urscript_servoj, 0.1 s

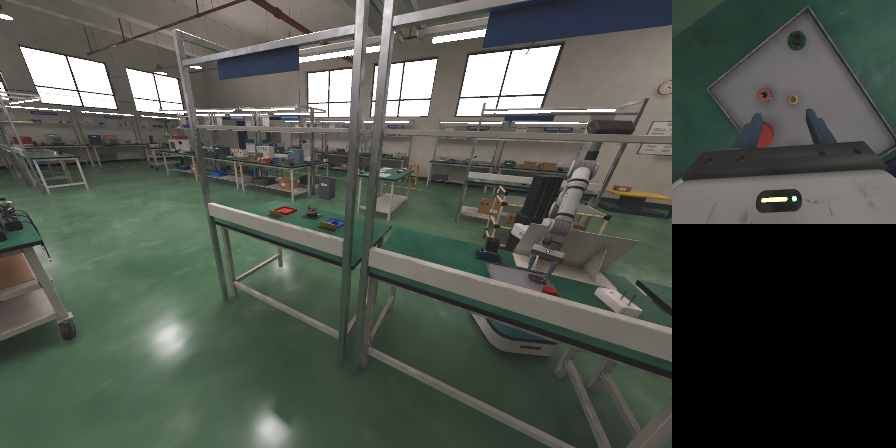R joints 40 40 97 -7 24 16, 547 -418 913, 23 -25 -94, -77 -64 -1, 62. Torso joints 517. Base. Camera 1557 -1317 1492, -93 -8 -37, -10 99 3
servoj([0.6943, 0.7022, 1.6894, -0.1166, 0.4121, 0.2789])
rq_move(112)
set_torso([0.517])
set_base([0.000, 0.000, 0.0000])

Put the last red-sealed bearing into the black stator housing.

servoj([0.6683, 0.7772, 1.6207, -0.0394, 0.3693, 0.1044])
rq_move(139)
